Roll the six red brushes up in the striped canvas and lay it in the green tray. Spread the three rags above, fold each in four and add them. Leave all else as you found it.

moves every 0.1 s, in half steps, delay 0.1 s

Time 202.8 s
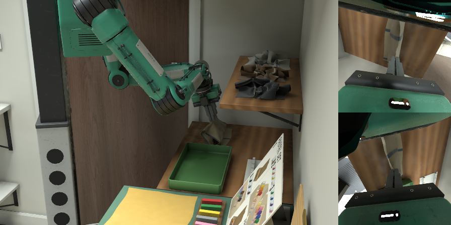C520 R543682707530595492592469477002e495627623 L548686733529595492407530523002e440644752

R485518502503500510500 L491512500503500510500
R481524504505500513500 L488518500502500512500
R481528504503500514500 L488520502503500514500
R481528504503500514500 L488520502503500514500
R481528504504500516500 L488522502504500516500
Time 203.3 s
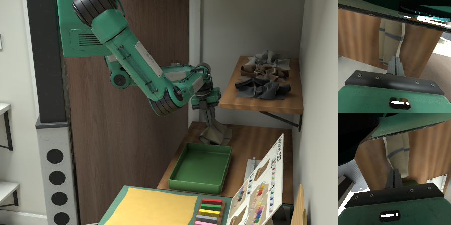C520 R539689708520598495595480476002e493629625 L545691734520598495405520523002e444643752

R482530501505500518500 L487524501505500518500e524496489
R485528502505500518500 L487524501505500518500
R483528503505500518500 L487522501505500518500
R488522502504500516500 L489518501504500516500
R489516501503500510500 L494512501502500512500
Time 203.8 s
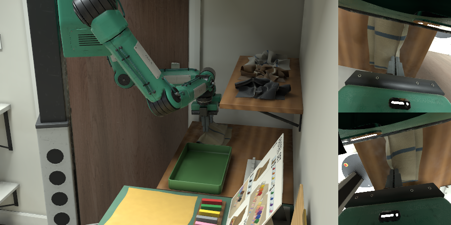C520 R535697708504600499597496476002e491630627 L542698735504600499403504524002e449642750

R493506500501500506500 L496506500
hold
hold
hold
R500498500
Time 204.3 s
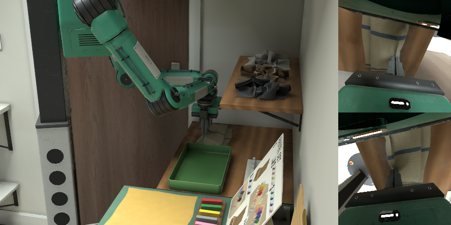C520 R534698709499600500597500476002e491630628 L542699735500600500403500524002e450641750

hold
hold
hold
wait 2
R493502500 L493502500
R488506500 L488504502
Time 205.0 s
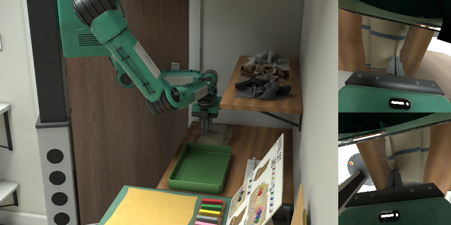C520 R535698709500600500597500476002e491630628 L542699735500600500403500524002e450641750

R489504501 L489504501
hold
hold
hold
hold
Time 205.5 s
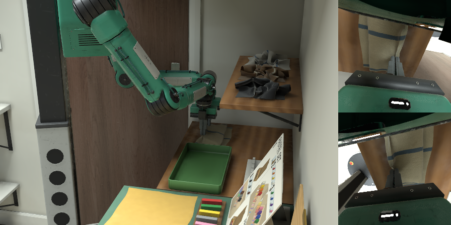C520 R533699709500600500597500476002e490630628 L540700735500600500403500524002e449642750

hold
R497498499500500500516 L497498499500500500516
hold
hold
hold
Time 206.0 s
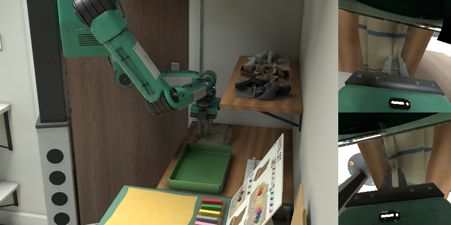C520 R533699709499600500597500476018e490630628 L540700735500600500403500524018e449642750

hold
hold
hold
R501486497 L499484498
R501472497 L502470499
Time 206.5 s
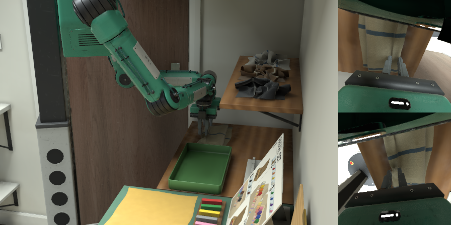C520 R533698709499600500597501476018e490630628 L540699735500600500403500524018e449642751

R502466496 L503466498
R501468497 L501468497
R502480499 L499480498
hold
R497498499
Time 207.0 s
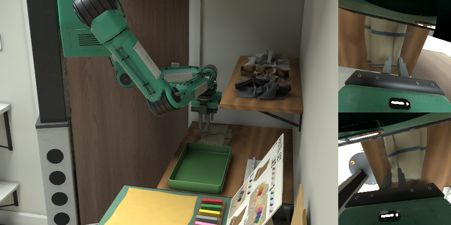C520 R534693709499600500597500476018e491629626 L541693735500600500403500524018e450641751

hold
R499498498500500500492 L499498498500500500492
R510500497 L510498497501500502500
R524500493501500502496 L523498492
R540500489503500505500 L541500488503500505500
R551502485502500508500 L553502484502500508500
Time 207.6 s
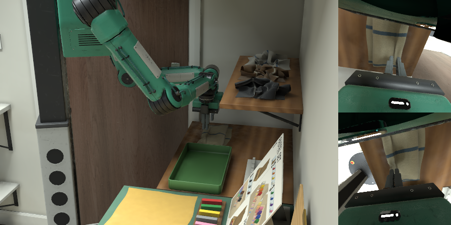C520 R537693708498600500597502476003e494628627 L544693734499600500403498524010e456640750

R557502483502500508500 L557500483502500508500
R556504484502500508500 L556502484502500508500
R551510485502500508500 L551510485502500508503
R543520487503500510500 L545520486502500508503
R533524490502500508500 L533524490502500508494
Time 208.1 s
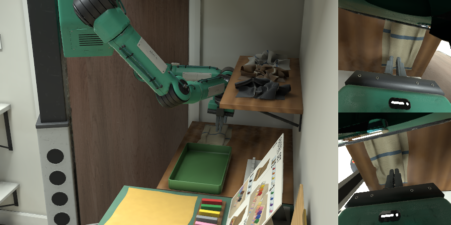C520 R552695704490599502597510476003e501622633 L559696730490599502403490524013e475630744

R523520492503500505500 L522520494501500506500
R510510497 L510510497
R501502497500500500500
hold
R497496499 L497496499
